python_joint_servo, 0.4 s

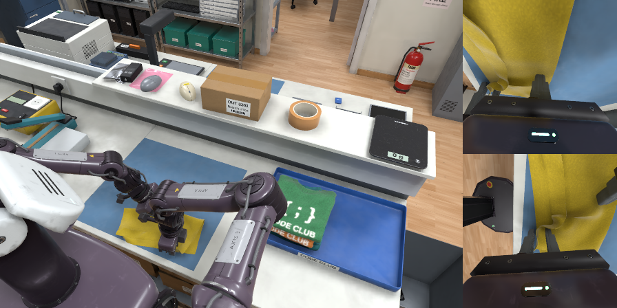R joints 93 2 -117 96 -58 0 81, 372 64 15, -1 8 -100, 97 22 0, 22. L joints 83 56 -111 104 -39 2 -118, 469 150 17, 14 -45 -88, 96 29 0, 0. Torso joints 784. Base. Camera -15 -320 975, 64 28 -72, 40 -92 -1
right.servo_j([1.618, 0.027, -2.045, 1.681, -1.010, 0.001, 1.416])
right.gripper.move(0.022)
left.servo_j([1.449, 0.975, -1.946, 1.823, -0.686, 0.043, -2.061])
left.gripper.move(0.000)
torso.move(0.784)
base.move(0.000, 0.000, 0.000)

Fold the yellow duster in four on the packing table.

right.servo_j([1.615, 0.030, -2.047, 1.683, -1.007, 0.001, 1.414])
right.gripper.move(0.014)
left.servo_j([1.445, 0.971, -1.948, 1.818, -0.684, 0.041, -2.062])
